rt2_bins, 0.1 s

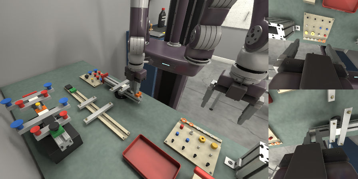R 334 15 121, 1 -2 -100, 1 -100 2, 19. L 320 371 219, 0 1 -100, 0 -100 -1, 94. Base. Camera 710 333 501, -60 -51 -61, -66 75 3

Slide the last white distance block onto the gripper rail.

0 122 137 121 128 128 128 255 128 128 128 128 128 128 0 128 128 128
